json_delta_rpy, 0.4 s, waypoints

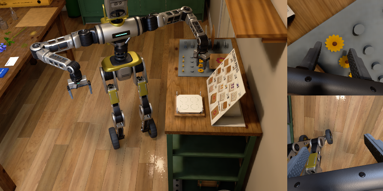R 299 -340 124, 0 0 -100, 0 -100 0, 110. L 256 507 58, 0 0 -100, -94 -34 0, 53. Base. Camera 1692 -298 1253, -72 18 -67, 31 95 -8

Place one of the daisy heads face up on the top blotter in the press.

{"right": {"position": {"x": 0.1, "y": 0.1, "z": 0.0}}, "left": {"position": {"x": 1.9, "y": 0.0, "z": -25.6}, "rotation": {"roll": 0.1, "pitch": 0.0, "yaw": 0.0}}, "base": {"forward": 0.0, "left": 0.1, "turn_left": 0.0}}
